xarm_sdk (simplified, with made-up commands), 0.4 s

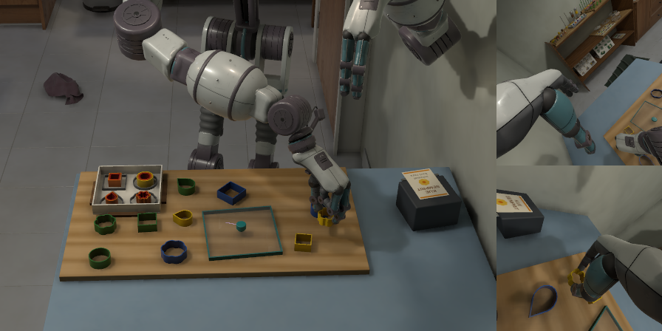R 644 399 859, 0 0 -100, 54 84 0, 20, tips 22 30 153, 22 86 154, 9 55 81. L 714 441 1279, 0 0 -100, -100 0 0, 119, tips 21 13 152, 30 -130 154, 6 -130 154. Base. Camera 2160 613 2077, -79 -21 -58, -27 96 1
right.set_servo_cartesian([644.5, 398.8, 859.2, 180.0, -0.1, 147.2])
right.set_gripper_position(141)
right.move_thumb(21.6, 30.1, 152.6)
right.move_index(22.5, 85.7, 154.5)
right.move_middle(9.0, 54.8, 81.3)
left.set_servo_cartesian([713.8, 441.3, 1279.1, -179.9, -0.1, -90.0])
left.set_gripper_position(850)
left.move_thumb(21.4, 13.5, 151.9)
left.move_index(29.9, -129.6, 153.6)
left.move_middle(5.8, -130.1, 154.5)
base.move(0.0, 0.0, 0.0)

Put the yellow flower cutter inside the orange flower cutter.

right.set_servo_cartesian([647.6, 321.2, 884.1, 179.9, -0.1, 130.2])
right.set_gripper_position(31)
right.move_thumb(21.7, 34.9, 151.7)
right.move_index(22.8, 80.8, 153.5)
right.move_middle(9.0, 54.8, 81.1)
left.set_servo_cartesian([714.1, 441.0, 1279.2, -179.9, 0.0, -90.0])
